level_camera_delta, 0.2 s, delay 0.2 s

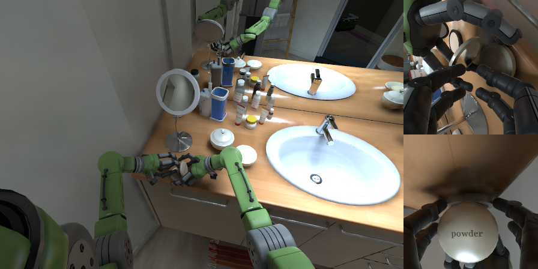R -92 738 446, -78 61 15, -18 0 -98, 60, tips 19 -39 147, 18 37 148, -18 62 147, -18 -54 147. L -114 707 459, 74 57 35, -52 82 -23, 14, tips 18 15 146, 18 -15 147, -18 -14 146, -18 15 147. Camera 1641, 0 74 67, 100 0 0

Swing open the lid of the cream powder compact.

R500500500500500500483t498511496i500483496m500500500r500500500 L500500500500500500499t500500500i500500500m500500500r500500500
